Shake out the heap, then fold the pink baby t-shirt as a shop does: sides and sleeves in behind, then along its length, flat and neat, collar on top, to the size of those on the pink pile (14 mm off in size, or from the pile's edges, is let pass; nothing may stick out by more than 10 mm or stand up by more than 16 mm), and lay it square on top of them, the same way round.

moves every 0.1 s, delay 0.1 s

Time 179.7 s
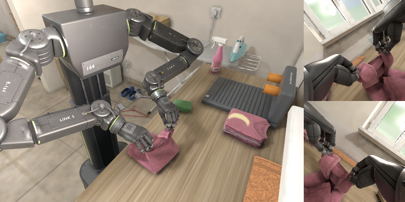C538 R500633358546588492578455456000t515536603i518549606m504548606r490542603l476543592e401587329 L519633380514588455447545572000t513461602i518452605m504453605r490457602l477456592e552593472

R485512514 L485512513497500498500e491519508
R485513514499500497500 L486513513e488523512
R487513512499500498500 L487513512498500499500e486524515
R488513512499500498500 L488513511498500499500e485524516
R489513510 L489513510e485521515
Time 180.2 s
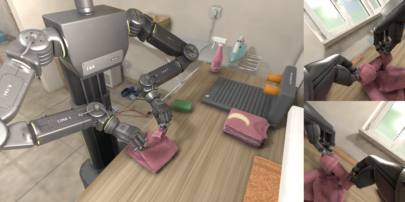C538 R494638363549586490576452457000t515536603i518549606m504548606r490542603l476543592e398592331 L513638385516586452448548570000t513461602i518452605m504453605r490457602l477456592e548601476

R489514510 L490514510499500499500e486519513
R490514509499500499500 L491514509499500499500e487516512
R492513507 L492513508e489513510
R494512506 L493512506e490511509
R495511505 L494511505e491510508
